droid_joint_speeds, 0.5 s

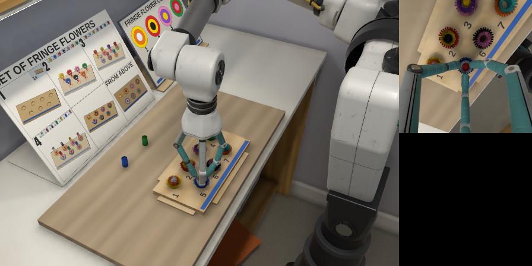R joints 103 14 -102 115 -87 77 96, 331 69 64, 0 0 -100, -100 -5 0, 20, tips 0 -17 199, 14 8 199, -15 8 200. Torso joints 313. Base. Camera 10 626 756, 38 -65 -66, -86 -51 0

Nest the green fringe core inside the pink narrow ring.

[0.05, 0.11, 0.04, -0.11, 0.09, 0.06, -0.23, 0.87, 0.000, 0.000, 0.000, 0.002, 0.000, 0.000, 0.000, 0.000, 0.000, 0.000, 0.000, 0.000, 0.000]
